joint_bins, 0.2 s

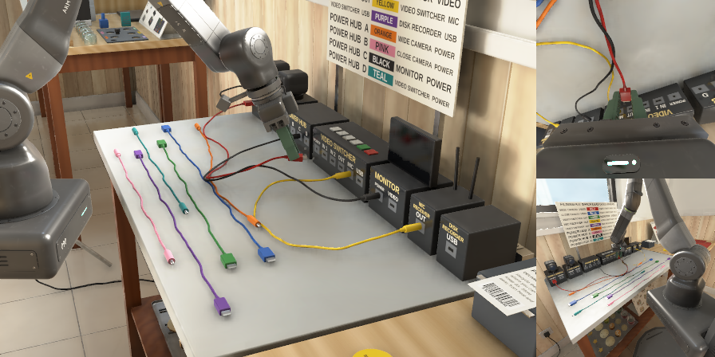R joints -25 40 101 -28 21 50, 581 142 79, 40 0 -92, -1 100 0, 19. Torso joints 430. Camera 549 -1052 534, -1 92 -40, 100 1 0

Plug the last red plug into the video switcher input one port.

122 130 125 138 117 98 0 128
